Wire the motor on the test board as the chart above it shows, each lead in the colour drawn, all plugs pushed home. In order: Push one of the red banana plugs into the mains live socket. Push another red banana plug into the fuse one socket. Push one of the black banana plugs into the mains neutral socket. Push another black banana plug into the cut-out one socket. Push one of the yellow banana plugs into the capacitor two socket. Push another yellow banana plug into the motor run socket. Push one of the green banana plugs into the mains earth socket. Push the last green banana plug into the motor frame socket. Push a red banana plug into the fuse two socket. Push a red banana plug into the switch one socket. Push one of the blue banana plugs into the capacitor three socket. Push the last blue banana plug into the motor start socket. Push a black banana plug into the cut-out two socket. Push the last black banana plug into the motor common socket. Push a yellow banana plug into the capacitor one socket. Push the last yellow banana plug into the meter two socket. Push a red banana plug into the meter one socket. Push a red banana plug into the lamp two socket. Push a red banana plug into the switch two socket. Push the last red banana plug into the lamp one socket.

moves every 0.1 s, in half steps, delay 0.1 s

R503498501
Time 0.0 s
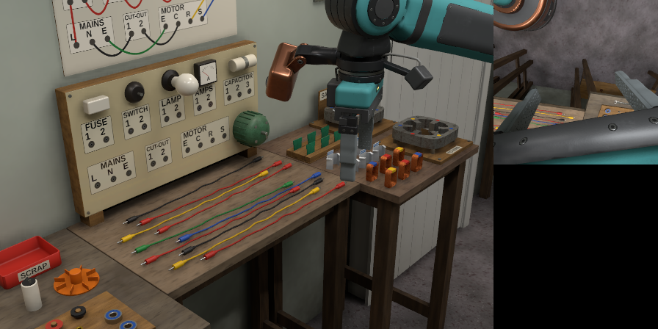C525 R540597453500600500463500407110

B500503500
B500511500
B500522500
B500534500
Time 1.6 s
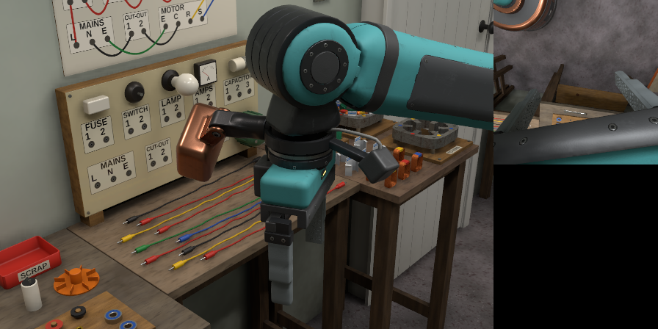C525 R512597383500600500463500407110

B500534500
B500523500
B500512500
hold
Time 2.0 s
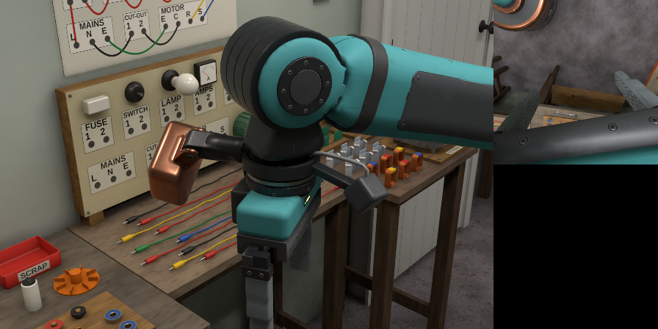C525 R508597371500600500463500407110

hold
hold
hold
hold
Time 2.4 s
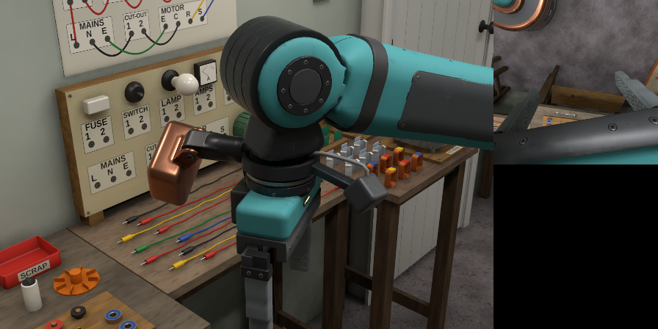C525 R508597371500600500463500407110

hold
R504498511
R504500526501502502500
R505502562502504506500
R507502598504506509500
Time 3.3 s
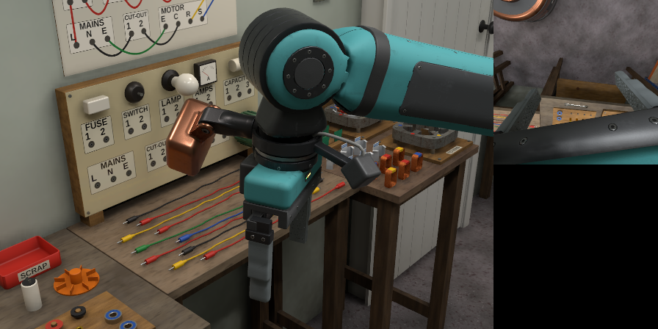C525 R508598392494600502460500408110

R508508664509510518500
R509508663511510519500
R510508663512510519500
R510506662512512518500
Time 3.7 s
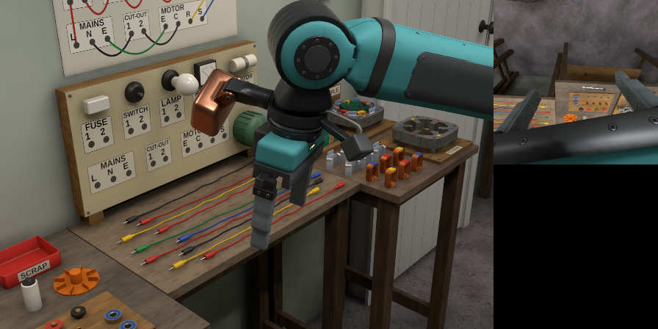C525 R509600419484598507455499411110

R509508663511512519500
R508508664513512520500
R508508663514510520500
R508508662515510519460
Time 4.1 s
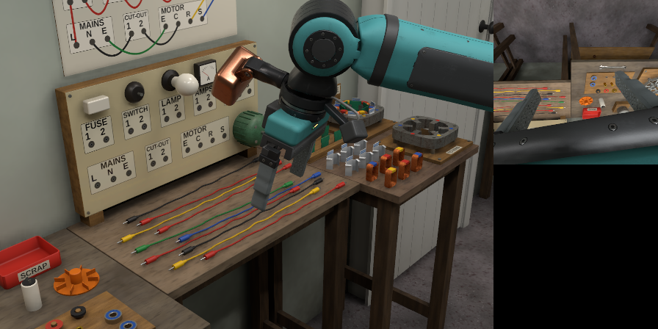C525 R510602446475596514449499414110

R507508663514512517460
R508508664514512517460
R508508664514512518460
R507508663516512519460
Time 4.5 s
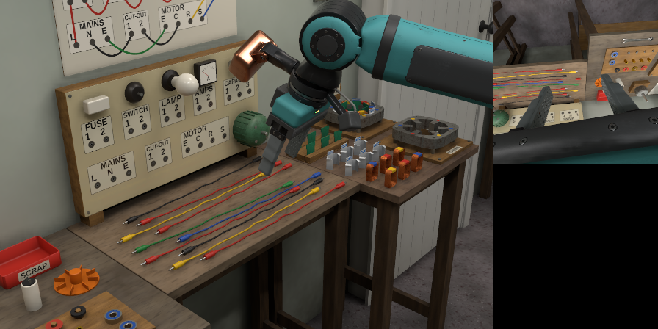C525 R511604477465591524443499418054

R507508663516512518473
R507510664515512516500
R508508663515510517500
R509508662514510516500
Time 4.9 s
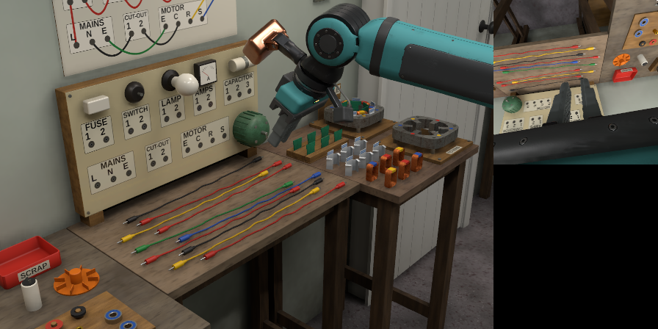C525 R512605501459585532438500421016

R508508663514510515500
R506508661515512515500
R506508661515512515500
R506508656514510513500
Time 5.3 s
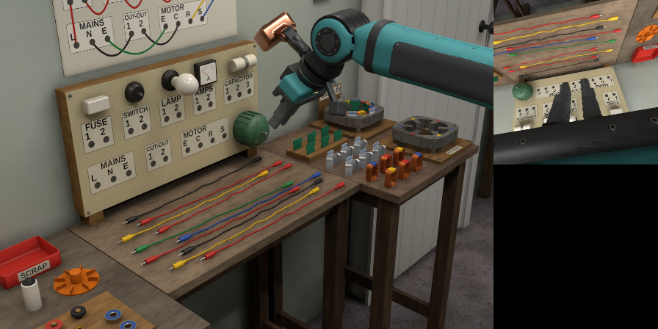C525 R513607532453578541433499425016

R506508643512508512500
R506506622511506509500
R504502583
R503498548505504504500
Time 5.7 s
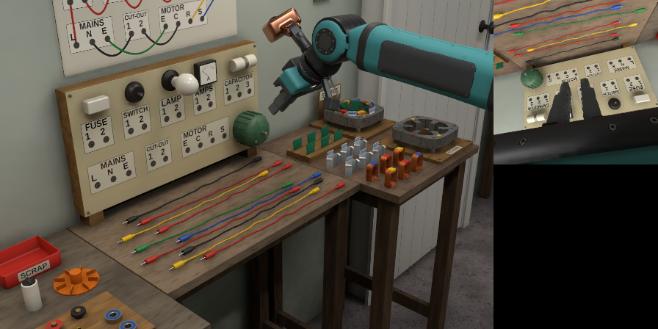C525 R514609556450572548430500428016

R501498520
hold
hold
hold
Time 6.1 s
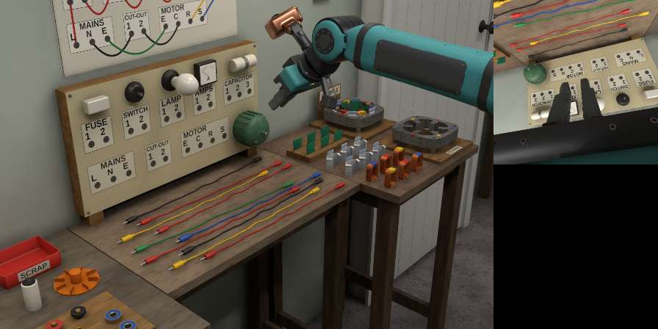C525 R514609560450571550429500429016

hold
hold
R501496496
R502494494
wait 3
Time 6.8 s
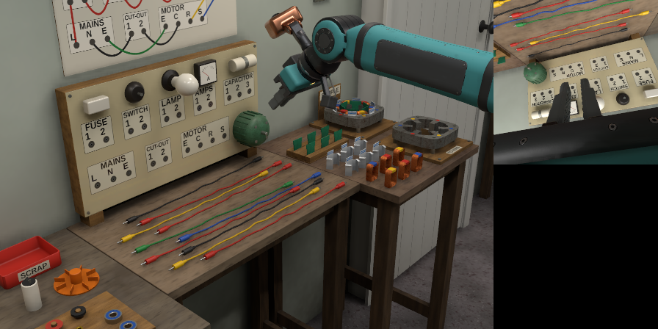C525 R514609560450571550429500429016

hold
E509499
E532495
E566489
E596483
E612481
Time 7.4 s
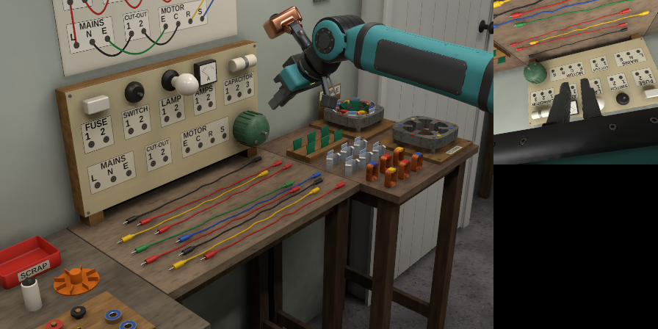C525 R514609560450571550429500429016

E607482
E581486
hold
hold
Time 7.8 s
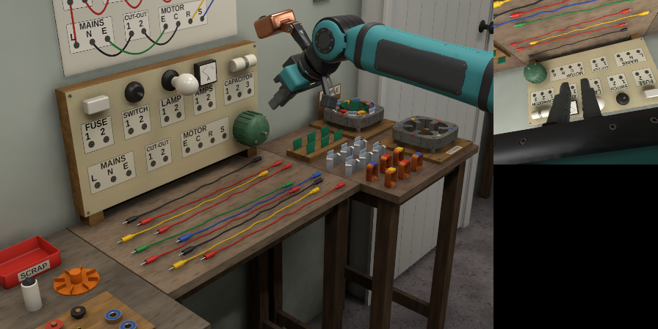C525 R514609560450571550429500429016

hold
hold
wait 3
E500508
E500530
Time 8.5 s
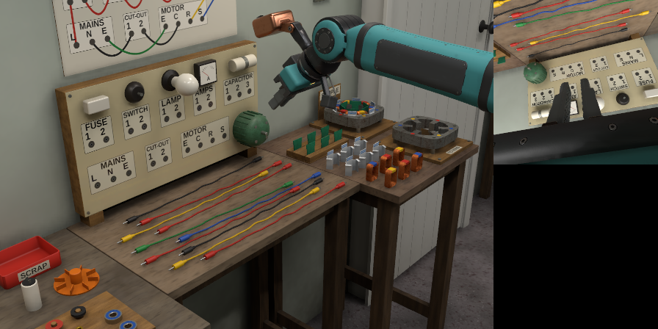C525 R514609560450571550429500429016

E500563
E500598
E500625
E500638
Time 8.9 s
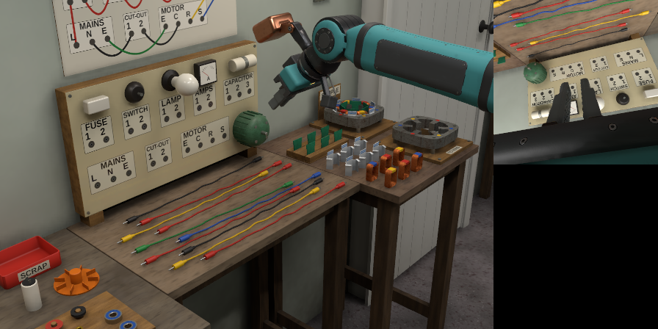C525 R514609560450571550429500429016

E500635
E500617
E500585
hold
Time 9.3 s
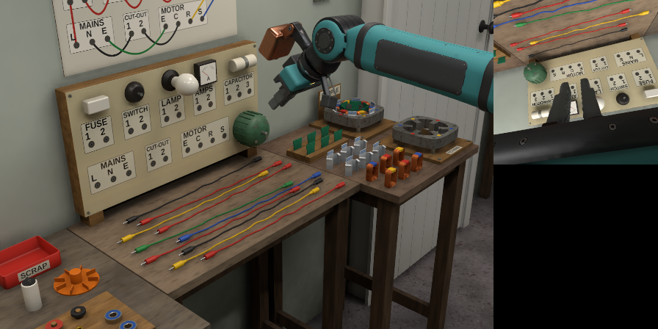C525 R514609560450571550429500429016

hold
hold
hold
hold
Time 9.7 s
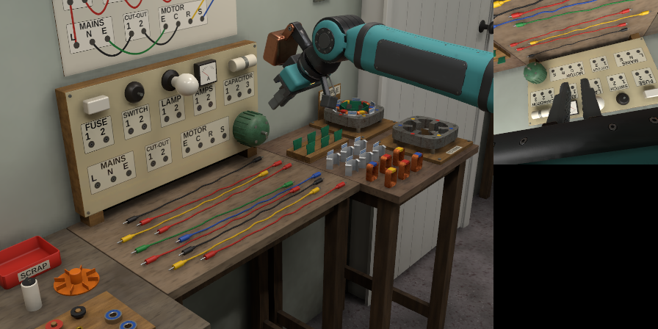C525 R514609560450571550429500429016

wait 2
R494504497500496500500
R484512499500492500500
R460532503500478500500
R436550506500466500500
R415568510500454500500
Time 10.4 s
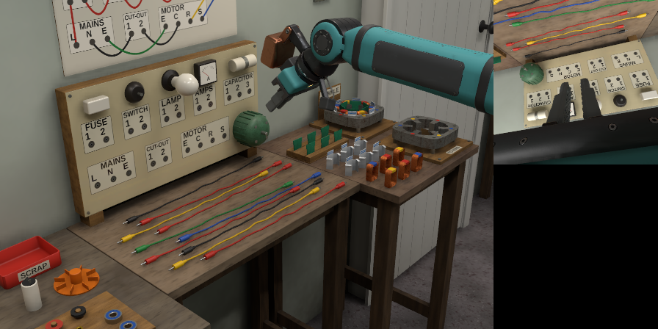C525 R512611560448571548432500426016

R404576512500446500500
R400576512500442503500
R399574511499440505500
R399574511499438507500
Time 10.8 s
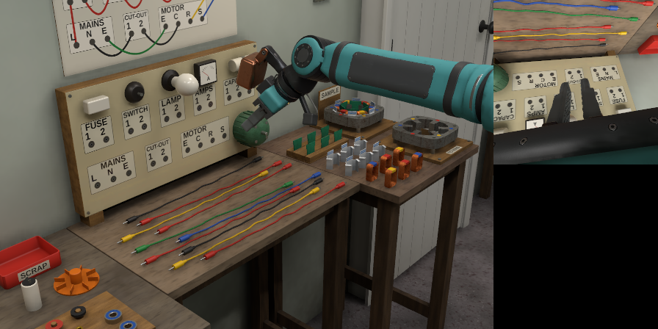C525 R496624562437571531457500410016

R397574509499438509500
R395574511498438509500
R396572509498438509500
R396572510497436510500
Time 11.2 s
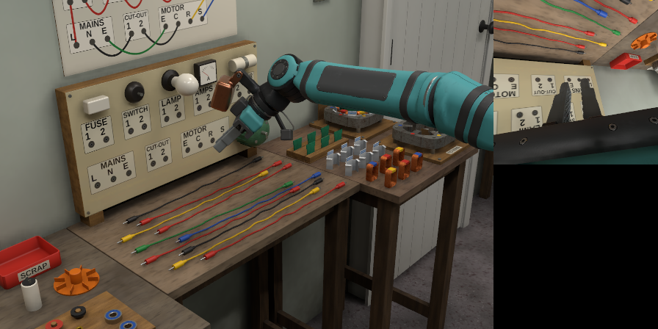C525 R479637565428569506491498400016

R398574508496436510500
R401574509497436510500
R404576511496436509500
R411580512498436508500
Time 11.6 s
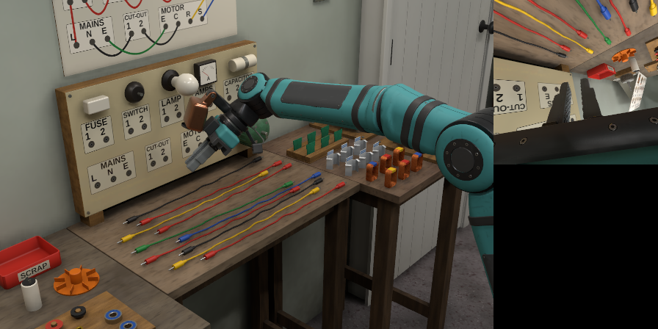C525 R461650567427565477527497404016

R418580513499438508500
R429576511498446508500
R441564508500454507500
R460544503499470504500
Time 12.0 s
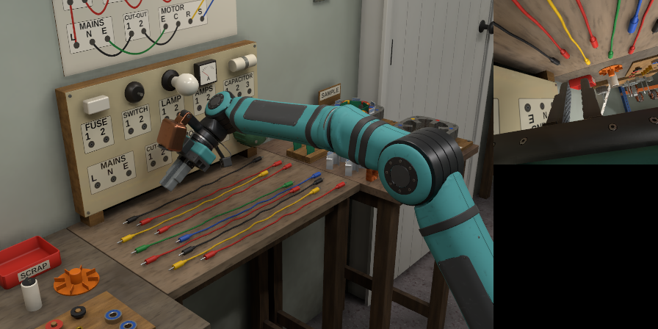C525 R447664569438562452560499420016

R477526499500482503500
R491508497
hold
hold
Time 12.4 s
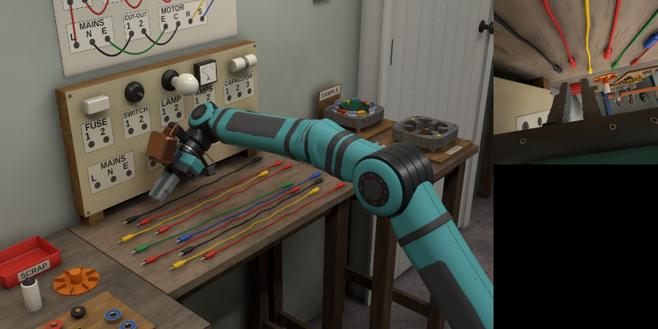C525 R441670570444560444571500429016

R501498499
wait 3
R494504492
R487512484
R476526473500502500500
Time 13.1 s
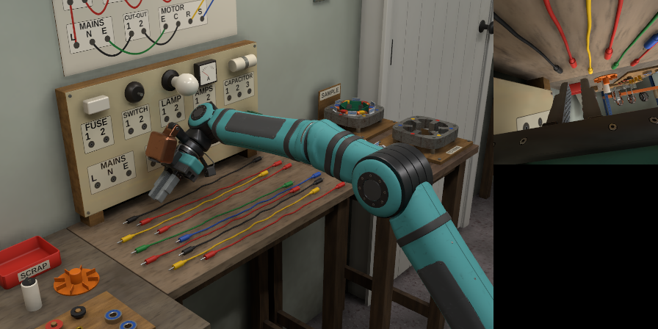C525 R441671570444560444571500429016

R470538465
R474542469
R484542479501502501500
R494532492
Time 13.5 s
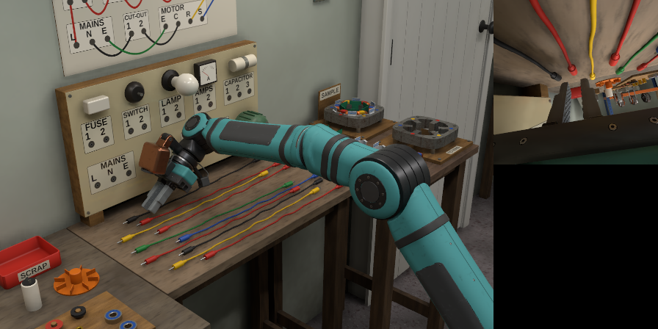C525 R436677565443560444570500429016

R500520497
R500508497
hold
hold
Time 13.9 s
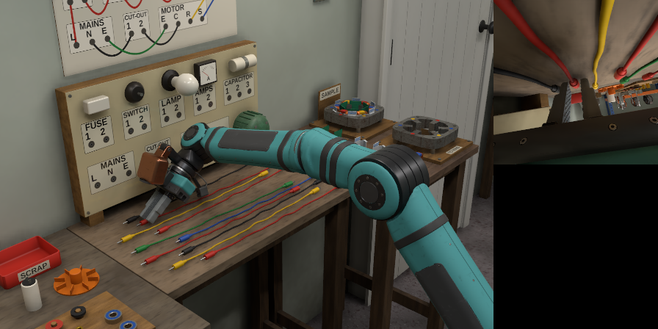C525 R435682564442560445569500428016

R501496499500500500484
hold
hold
hold
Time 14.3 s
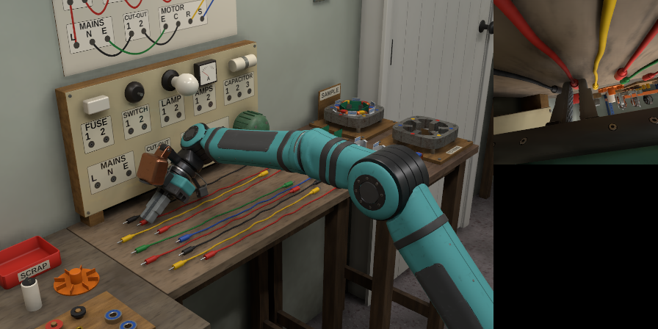C525 R435682564442560445569500428010

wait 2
R501486496
R500476497501506499500
R497460494500520494500
R493452493500538489500
R487454491499554486500
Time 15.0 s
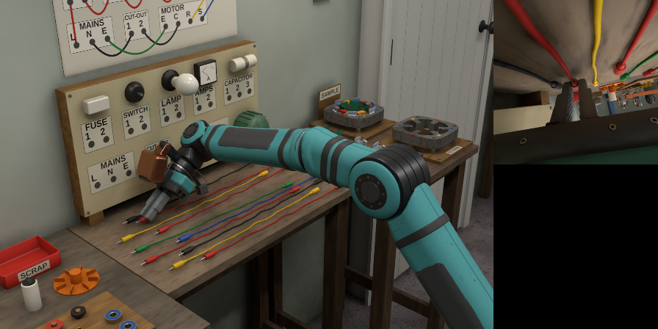C525 R435679564441561447567499426010

R480462489503564484500
R473464487503568485500
R466462484504570484500
R462456482506570485500
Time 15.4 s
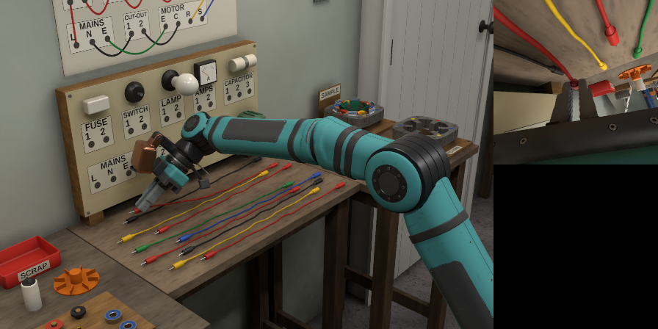C525 R432672563433567468539494408010

R458450479508568488500
R459448478508568491500
R464450479508568497500
R472460478508568502500
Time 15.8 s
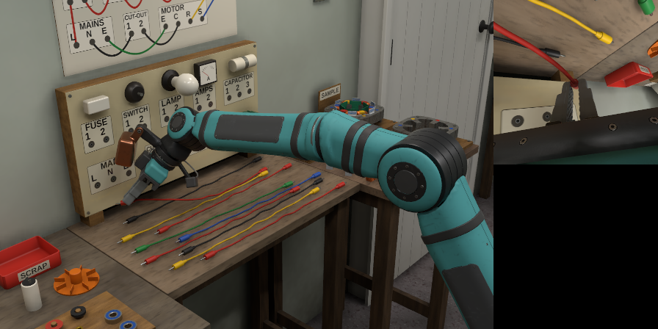C525 R425665560431573497499496400010

R480466480509564507500
R486474484511560512500
R490480488511556513500
R491488493511552515500
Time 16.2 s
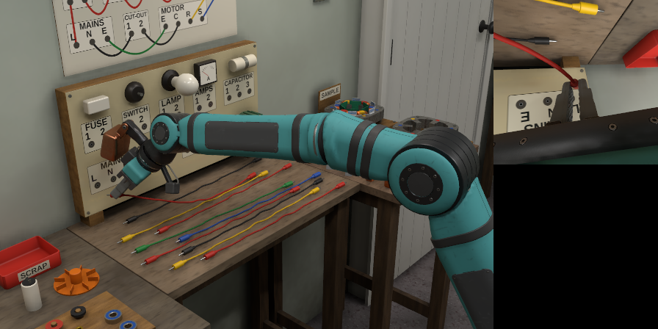C525 R421659558434571526462499408010

R489492501511548512500
R481492511510540513500
R475494520510534510500
R475496523506522508500
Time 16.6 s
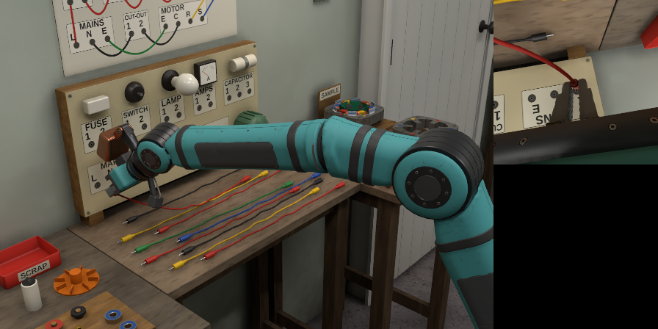C525 R419658558440563550436500424010

R482498519
R490496510
hold
hold
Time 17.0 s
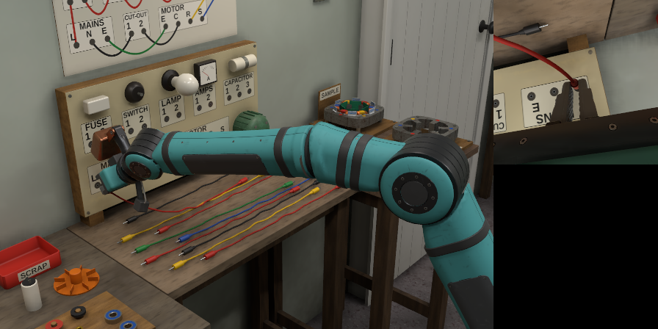C525 R415658561443560556430500428010

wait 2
R500498500
R497498503
R494498506
R493498507
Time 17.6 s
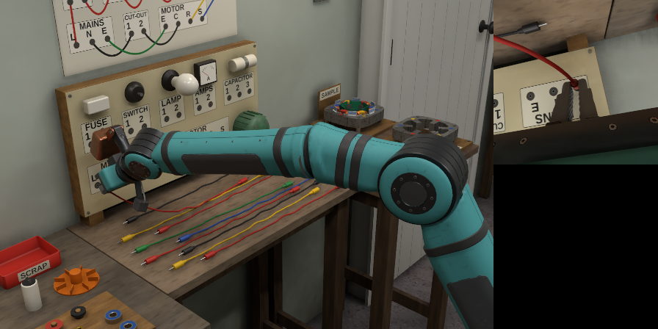C525 R415658561443560556430500428010

R491498508
R491498508
R491498508
R493498507
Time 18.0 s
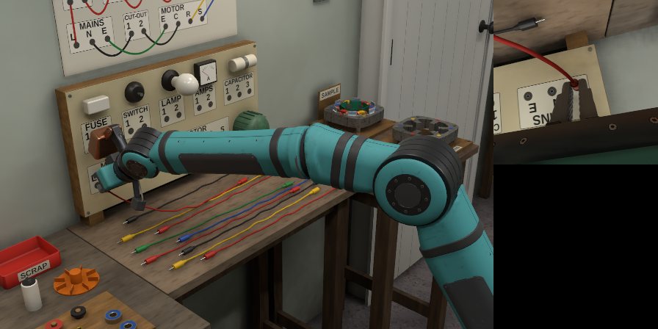C525 R413658563443560556430500428010

R493496507
R491498508501500501500
R490498510503500503500
R490498510
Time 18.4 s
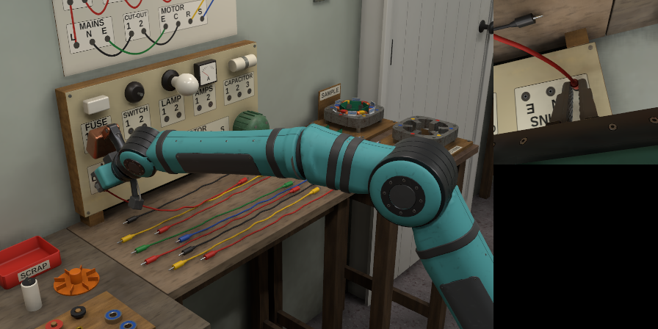C525 R412658564443560556430500428010

R489498511503500503500
R487498513
R489498511
hold
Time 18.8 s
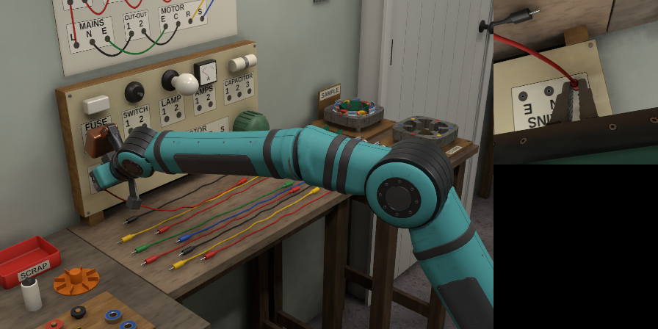C525 R411658566443560556430500429010

hold
R494498503501500501500
R500496497
hold
R501496499501500501510
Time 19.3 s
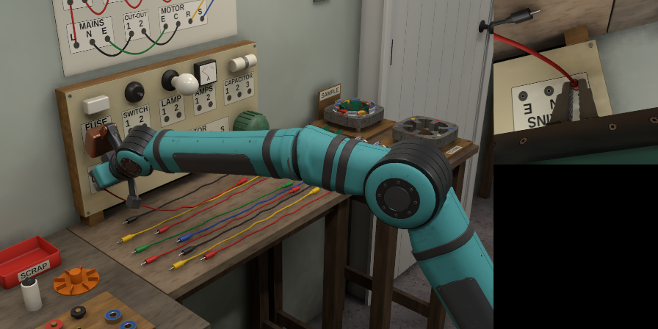C525 R411658566443560556430501429010

R501496499500500500509
hold
hold
hold
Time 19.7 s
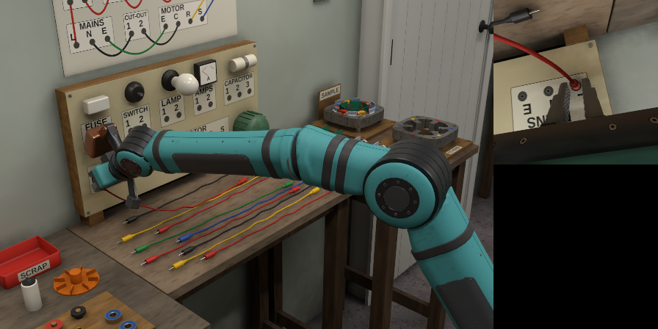C525 R411658566443560556430500429019

hold
hold
R506494494
R510486490
R524468479499504499500
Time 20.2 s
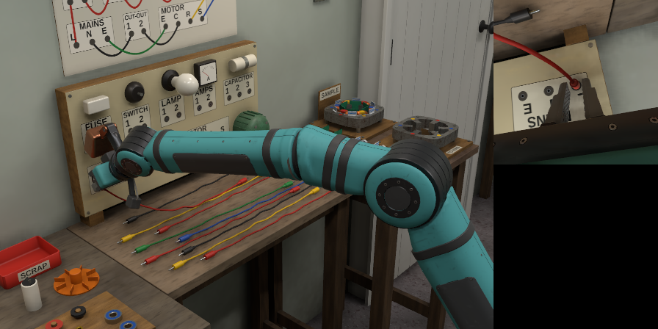C525 R411658565443560556430500429019

R536450471497510497500
R550442476494522497500
R561448492493534496500
R576472521494544495500
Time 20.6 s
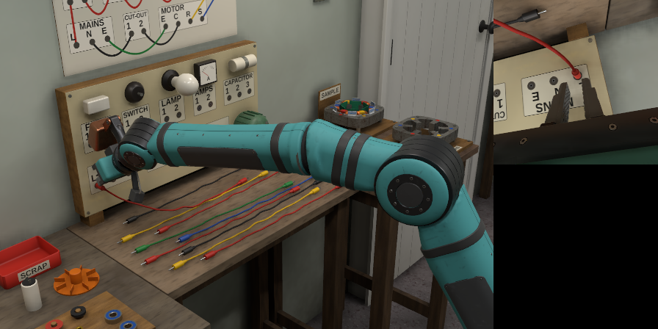C525 R417651562448562559425500434019

R594490544495550496500
R609510561498552499500
R617524569502552501503
R620536573504550500500
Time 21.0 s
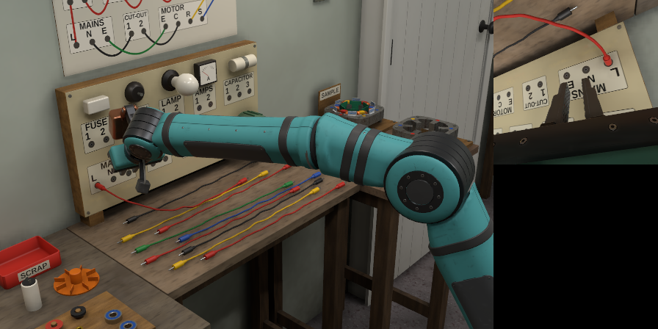C525 R430649567465564568411500454019

R622540576504548500500
R622540575504546499500
R623542576504546499500
R622540575506546499500
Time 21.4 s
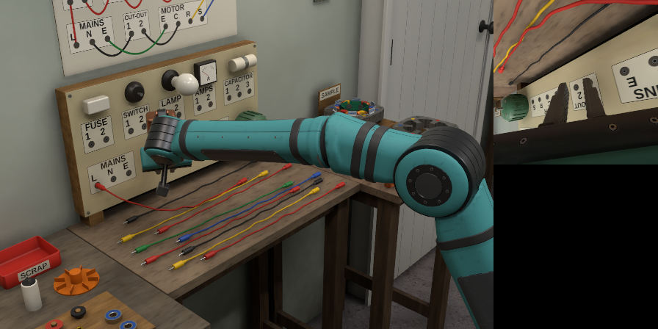C525 R450656580485563576402500481022

R622542574504546499500
R622538575504546500500
R620536573502546500500
R609528566502542500500
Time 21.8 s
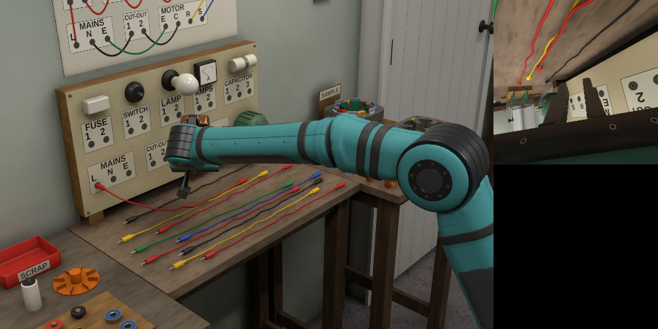C525 R470663593505561579400500507022

R594520554502536498500
R564512536502524498500
R541506523501514498500
hold
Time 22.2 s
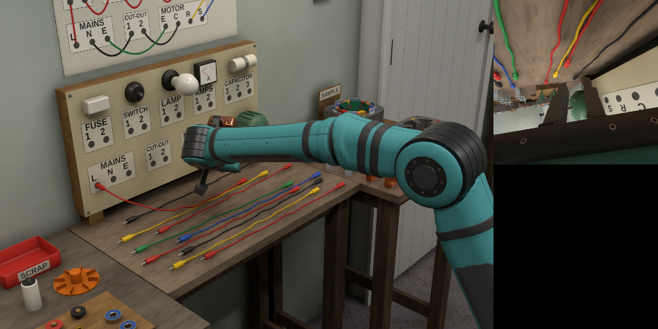C525 R487667603522560577404500528022

hold
hold
hold
R503492503500502500495
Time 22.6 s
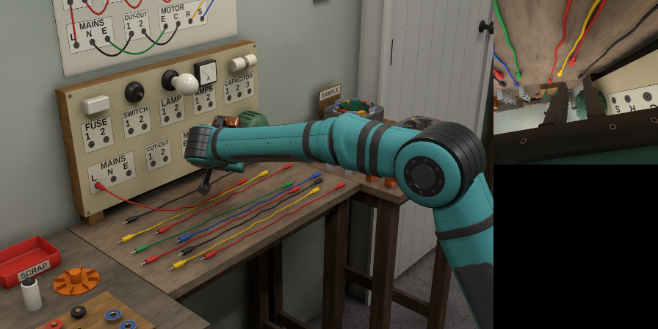C525 R489668605525560576405500531022

R507488510
R515480527500512500500
R519480538501522502500
R519496544500534500500
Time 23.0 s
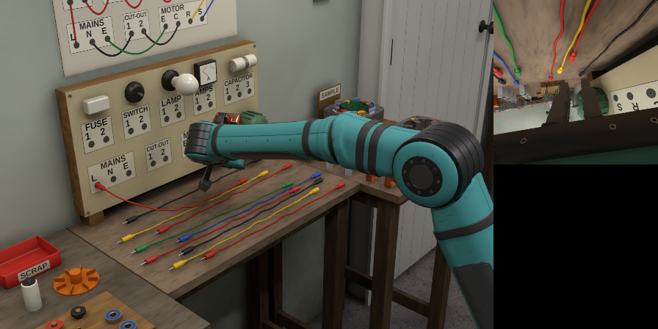C525 R490666607527560575406500534017

R518518540500540500500
R515546535500540500500
R512564528500538500500
R510566517500528500500
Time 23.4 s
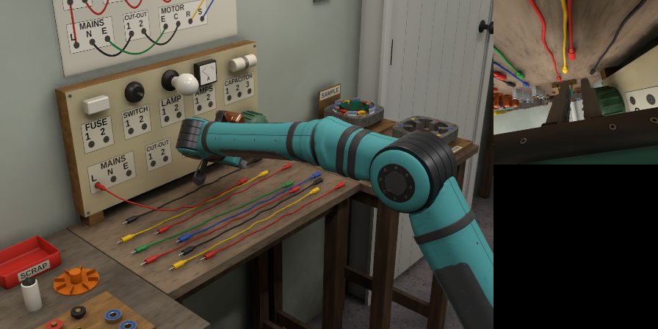C525 R493672615544561566417500556017

R507556510502518499500
R504534502
R502518499
R498506501
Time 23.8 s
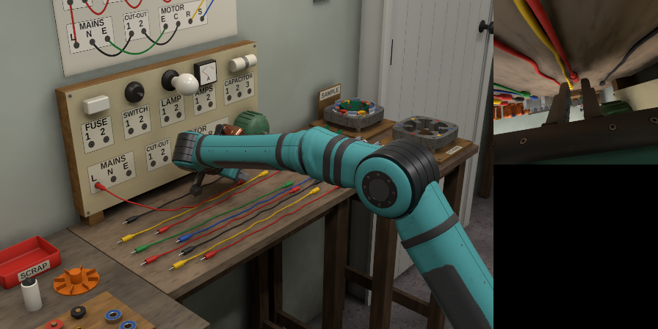C525 R494680617550560563422500562017

R497500502
R492496506
R489496509
R488496510
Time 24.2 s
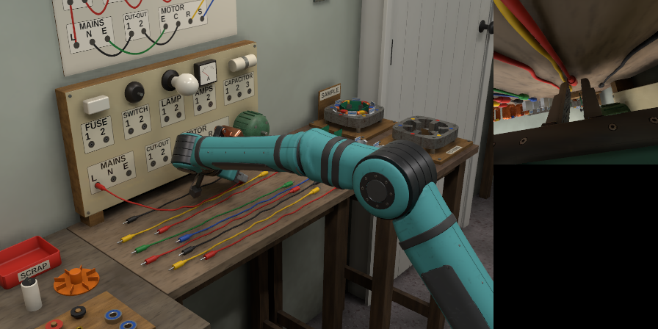C525 R493680617550560563422500562017

R489498509
R494500505
R498502501
R502502499
